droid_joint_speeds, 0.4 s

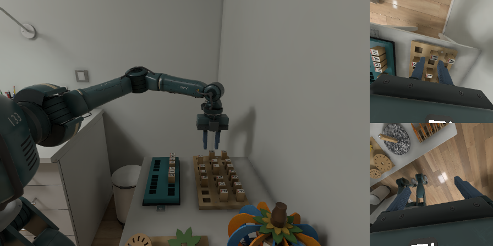R joints 163 57 -135 95 -55 108 -152, 373 -361 290, 0 0 -100, 0 -100 0, 110. L joints 115 61 -121 75 -76 85 -65, 504 456 60, 1 -1 -100, 97 26 0, 32. Torso joints 264. Base. Camera 564 -266 432, -20 91 -36, 97 22 1

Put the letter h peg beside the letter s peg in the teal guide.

[0.00, 0.00, 0.00, 0.00, 0.00, 0.00, 0.00, 0.00, -0.05, -0.02, 0.00, -0.07, 0.01, -0.03, -0.06, 0.71, 0.000, 0.000, 0.000, 0.000]
